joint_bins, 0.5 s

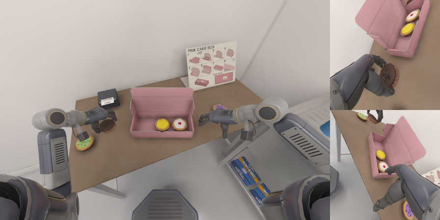R joints 82 71 -88 116 87 -66 -24, 395 -217 145, 0 0 -100, 58 81 0, 96, tips 15 -12 123, 23 106 124, 6 107 125, -10 40 66, -21 39 60. L joints 72 27 -49 111 51 -92 -42, 440 294 116, 13 6 -99, -78 62 -7, 76, tips 15 -3 125, 24 -95 126, 6 -93 126, -10 -43 56, -22 -42 50. Torso joints 573. Base. Head 0 50. Camera 109 0 630, 64 0 -77, 0 -100 0

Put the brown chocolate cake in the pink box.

128 128 128 128 128 128 128 255 128 128 128 128 128 128 128 128 128 128 128 128 128 128 128 94 100 90 166 70 136 185 162 128 128 128 128 128 128 128 128 128 128 128 128 128 128 128 129 128 128 128 128 128
